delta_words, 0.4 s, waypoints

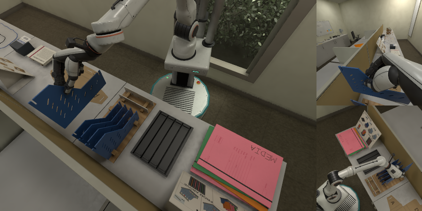R -387 469 359, -37 74 -56, -84 -2 53, 0, tips 21 56 177, 34 76 178, 9 77 178, -15 60 80, -31 59 73. Base. Camera 874, -4 86 50, 100 5 0

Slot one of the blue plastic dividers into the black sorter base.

R right 92 up 30 near 13 tipnear 1 cw 1 tipleft 1 open 1t501514495i498492497m500493497r500501500l501500501 B500500500
